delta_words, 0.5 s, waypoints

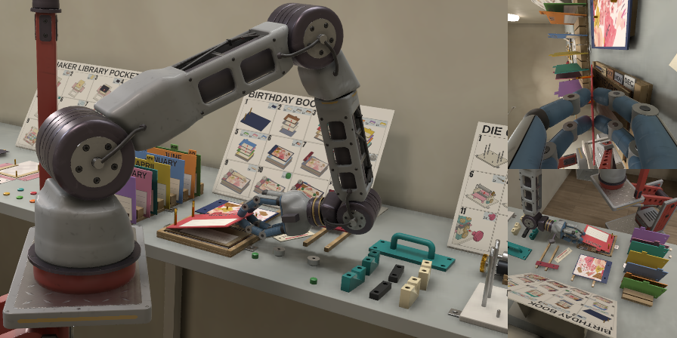R 19 497 1409, -86 25 43, 22 97 -13, 0, tips 19 -8 146, 18 8 147, -18 9 147, -18 -8 146. Base. Camera 557, 2 27 96, 100 -6 0

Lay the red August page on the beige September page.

R right 5 up 1 near 4 open 3t500499499i500502499m500501499r500498499 B500500500
